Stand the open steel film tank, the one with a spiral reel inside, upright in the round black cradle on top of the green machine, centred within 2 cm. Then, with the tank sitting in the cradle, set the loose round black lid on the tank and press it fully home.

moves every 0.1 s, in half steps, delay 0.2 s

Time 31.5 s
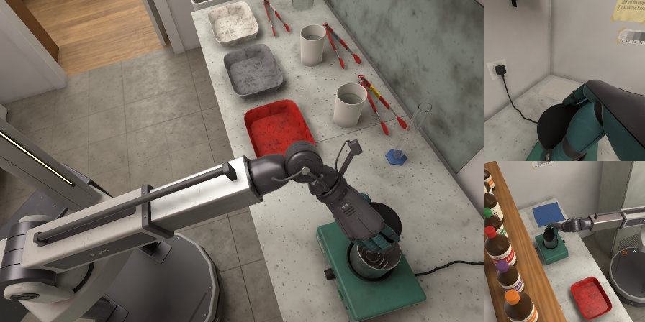C558 R555663302556582511533490406086t517493622i520589623m503599623r488599620l472588605e490632317

Rt499508501i500504500m501490501
R501502497t498505501i500505500
Rt498504501m501491501
Rt498503500r500499500
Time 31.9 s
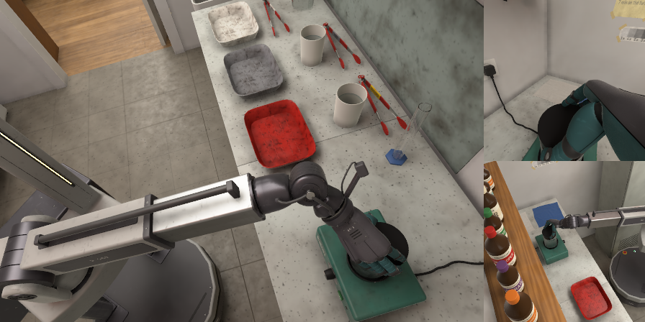C558 R556666294556582510533490406084t517495622i521587623m503601622r488599619l472588605e491635311

R499508498502500495500t499507501i500499500m501490500
R499522498504500491500t499511501i500497500m501489500r500499500
R498526496504500491500m501490500r500498500
R498524496t499509501i500499500m501491500
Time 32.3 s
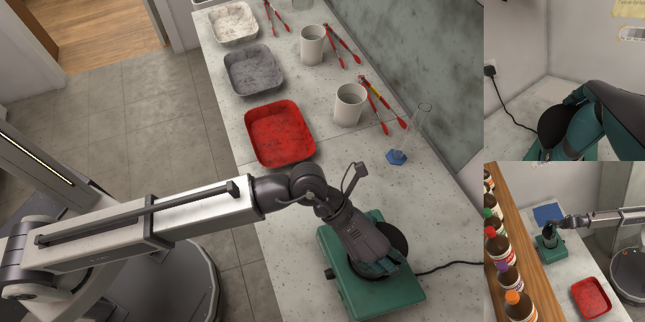C558 R556667295557581511533489406087t517493622i521590623m503599623r488599619l472588605e491636311

R499520498t499507501i500502500m501492501
R499518498t499505501i500503500
R499516498t499504501
R501516497t499504500m500493500
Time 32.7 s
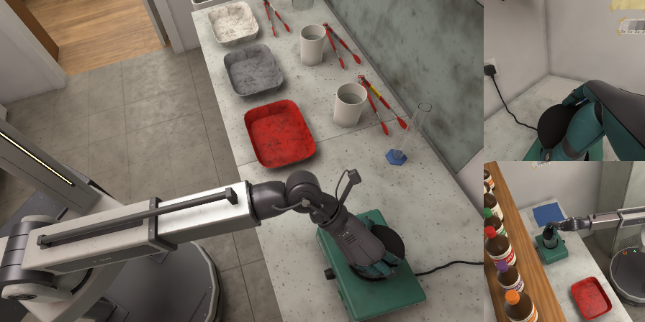C558 R556673295560579512532490406086t517493622i521589623m504599622r488598619l472588605e489642310

R501516497t499506500m499492500
Rt499511501i499497500m499490500r500497501
hold
Rt499508501i498497500m499490501
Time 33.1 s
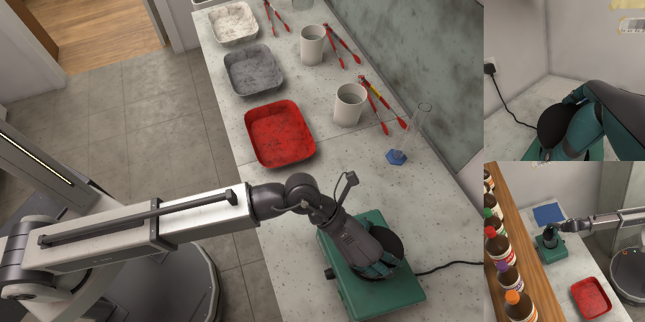C558 R555674295561579511532488406087t517494622i523591622m505600622r488599619l472588605e489644310

Rt499505501i498499500m499491501r500498500
R504506498t499504501m499492501r500499500
R504498498503500501500t498504500i498500500
R503496496t498504500
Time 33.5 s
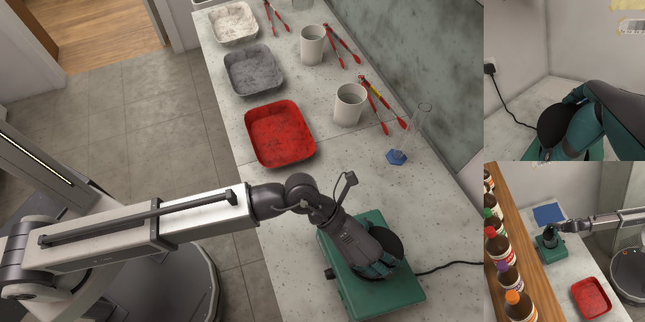C558 R555675295561578511532488406087t518493622i523591622m505600622r488598619l472588605e489644311

R502498495t498503500
R501500493503500501500m501493500
R500504496504500503500i500501500
R501508497505500502500
